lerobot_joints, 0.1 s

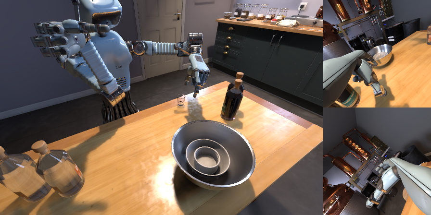R joints 81 -11 19 126 -23 -85 75, 638 -110 470, 73 69 5, 68 -73 9, 108, tips 16 23 126, 25 155 127, 7 155 127, -11 156 122, -28 156 103. L joints 28 80 10 113 90 -61 22, 565 261 178, -5 -30 -95, -95 30 -4, 61, tips 16 -30 126, 16 -147 128, 7 -69 81, -9 -63 72, -21 -60 63. Torso joints 219. Camera 1028 -134 526, -71 36 -61, 48 87 -4
{"right_j1.pos": 80.6, "right_j2.pos": -10.9, "right_j3.pos": 18.7, "right_j4.pos": 126.1, "right_j5.pos": -23.3, "right_j6.pos": -84.7, "right_j7.pos": 74.6, "right_grip.pos": 100, "right_thumb_x.pos": 16.1, "right_thumb_y.pos": 22.8, "right_thumb_z.pos": 126.3, "right_index_x.pos": 24.9, "right_index_y.pos": 155.2, "right_index_z.pos": 127.3, "right_middle_x.pos": 6.5, "right_middle_y.pos": 155.1, "right_middle_z.pos": 127.3, "right_ring_x.pos": -11.4, "right_ring_y.pos": 155.8, "right_ring_z.pos": 122.5, "right_little_x.pos": -28.0, "right_little_y.pos": 155.9, "right_little_z.pos": 103.0, "left_j1.pos": 28.2, "left_j2.pos": 80.4, "left_j3.pos": 9.7, "left_j4.pos": 113.5, "left_j5.pos": 89.7, "left_j6.pos": -61.4, "left_j7.pos": 22.1, "left_grip.pos": 56, "left_thumb_x.pos": 15.8, "left_thumb_y.pos": -30.3, "left_thumb_z.pos": 126.3, "left_index_x.pos": 16.4, "left_index_y.pos": -146.9, "left_index_z.pos": 127.8, "left_middle_x.pos": 6.9, "left_middle_y.pos": -68.6, "left_middle_z.pos": 81.4, "left_ring_x.pos": -9.4, "left_ring_y.pos": -62.9, "left_ring_z.pos": 71.7, "left_little_x.pos": -20.8, "left_little_y.pos": -60.5, "left_little_z.pos": 62.6, "t1.pos": 219.2}

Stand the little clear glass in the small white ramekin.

{"right_j1.pos": 80.7, "right_j2.pos": -10.9, "right_j3.pos": 18.6, "right_j4.pos": 126.0, "right_j5.pos": -23.5, "right_j6.pos": -84.7, "right_j7.pos": 74.6, "right_grip.pos": 100, "right_thumb_x.pos": 16.1, "right_thumb_y.pos": 22.8, "right_thumb_z.pos": 126.3, "right_index_x.pos": 24.9, "right_index_y.pos": 155.3, "right_index_z.pos": 127.3, "right_middle_x.pos": 6.6, "right_middle_y.pos": 155.1, "right_middle_z.pos": 127.3, "right_ring_x.pos": -11.4, "right_ring_y.pos": 155.8, "right_ring_z.pos": 122.5, "right_little_x.pos": -28.0, "right_little_y.pos": 155.9, "right_little_z.pos": 103.0, "left_j1.pos": 12.0, "left_j2.pos": 76.9, "left_j3.pos": 26.6, "left_j4.pos": 116.6, "left_j5.pos": 96.5, "left_j6.pos": -64.6, "left_j7.pos": 12.6, "left_grip.pos": 57, "left_thumb_x.pos": 15.6, "left_thumb_y.pos": -30.1, "left_thumb_z.pos": 126.3, "left_index_x.pos": 16.4, "left_index_y.pos": -147.0, "left_index_z.pos": 127.8, "left_middle_x.pos": 6.9, "left_middle_y.pos": -68.9, "left_middle_z.pos": 81.1, "left_ring_x.pos": -9.5, "left_ring_y.pos": -62.9, "left_ring_z.pos": 71.8, "left_little_x.pos": -20.4, "left_little_y.pos": -60.8, "left_little_z.pos": 62.2, "t1.pos": 219.1}
